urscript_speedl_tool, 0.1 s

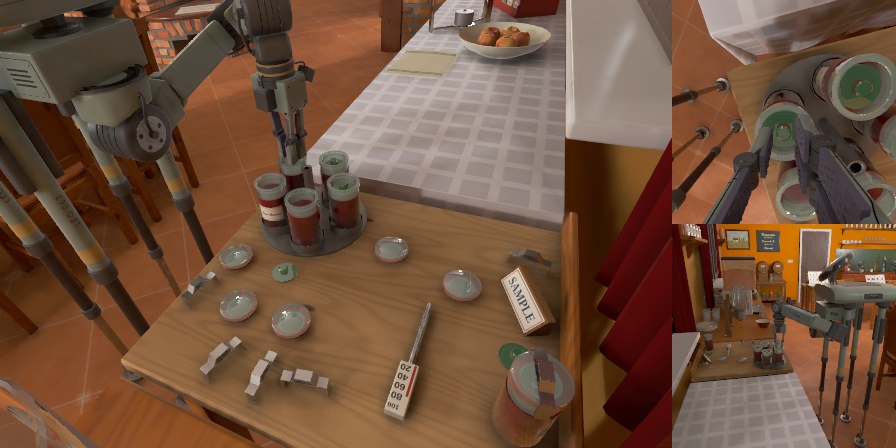R -117 375 658, 0 100 0, 79 0 -61, 21. Base. Camera 504, -5 66 75, 100 7 0

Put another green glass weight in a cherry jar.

speedl(in_tool([0.000, 0.005, -0.029, 0.00, 0.00, 0.00]), a=5)
rq_move(194)
set_base([0.000, 0.000, 0.00])
